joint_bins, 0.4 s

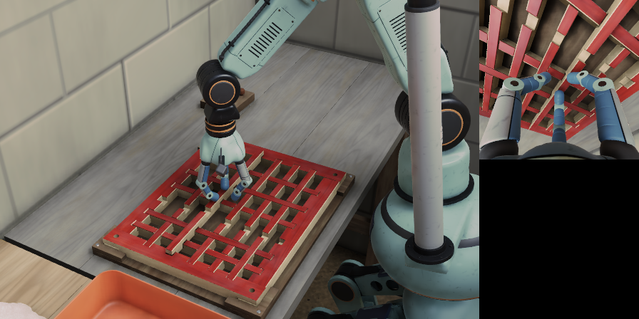R joints -38 13 116 -7 44 43, 300 257 62, -4 0 -100, 100 0 -4, 30, tips 0 -23 147, 20 12 146, -20 12 146. Torso joints 166. Base. Camera -245 1161 889, 40 -71 -58, -87 -49 0

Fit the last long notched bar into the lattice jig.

129 133 130 127 121 128 57 128 128 128 128 128 128 127 128 128 128 128 128 128
